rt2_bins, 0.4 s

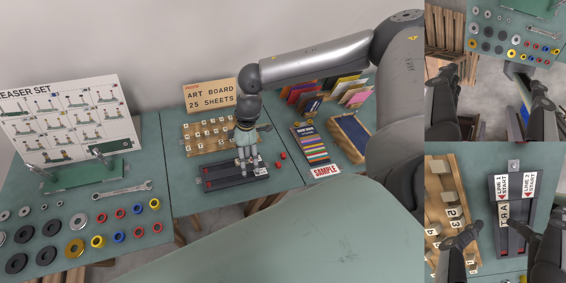R 422 -275 884, -8 1 -100, -98 16 8, 41, tips 0 -31 145, 23 100 132, 0 28 147, -23 100 132. L 347 444 1177, 0 0 -100, 0 -100 0, 126, tips 0 76 145, 23 -74 147, 0 -74 147, -23 -74 147. Base. Head -23 56. Camera 119 -27 1514, 51 -22 -83, -39 -92 0

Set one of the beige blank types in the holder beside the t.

0 173 88 127 128 128 128 171 128 128 128 128 130 127 128 128 128 128 128 127 128 128 128 128 128 128 0 128 128 128 128 128 128 128 128 128 128 128 128 128 128 128 128 128
